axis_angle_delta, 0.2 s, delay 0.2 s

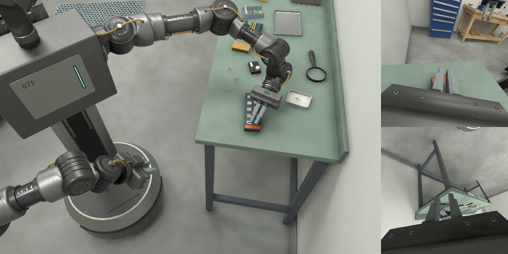R 459 123 950, -17 62 -76, -98 -18 8, 20. L 473 550 877, 37 -82 -44, -91 -42 1, 8. Camera 938 11 1811, -50 29 -81, 55 83 -5

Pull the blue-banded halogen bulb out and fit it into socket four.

right position: 0.0 0.0 0.0
left position: 0.1 -0.4 0.2; rotation: -0.17 -0.20 -0.97 4.6; gripper: 0.0
